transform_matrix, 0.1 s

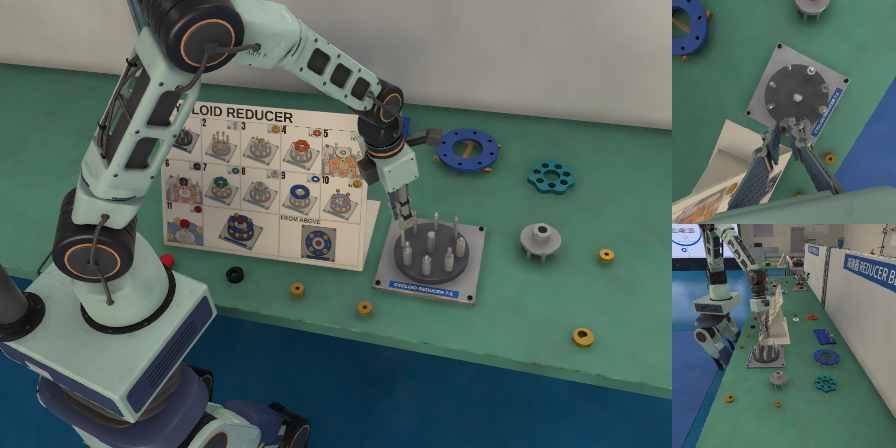R 428 -289 121, 13 -9 -99, -58 -82 0, 15. Base. Camera -341 -643 1024, 57 37 -74, 47 -88 -8
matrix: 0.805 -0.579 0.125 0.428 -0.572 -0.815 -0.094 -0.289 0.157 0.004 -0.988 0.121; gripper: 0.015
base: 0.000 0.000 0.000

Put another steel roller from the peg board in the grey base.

matrix: 0.805 -0.579 0.126 0.429 -0.572 -0.815 -0.093 -0.289 0.157 0.003 -0.988 0.119; gripper: 0.000
